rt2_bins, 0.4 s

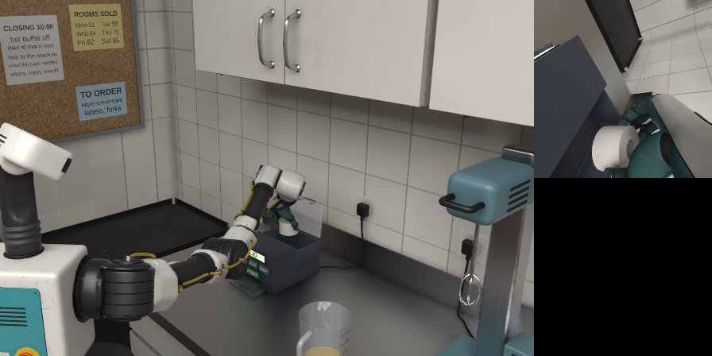R 705 -463 162, 35 -35 -87, 71 71 0, 51, tips 14 12 125, 21 79 126, 4 77 125, -12 74 122, -28 74 109. Camera -867 -512 840, 95 7 -32, 7 -100 0

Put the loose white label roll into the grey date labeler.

0 130 126 87 128 128 128 159 128 128 128 128 128 128 128 128 128 128 128 128 128 128 128
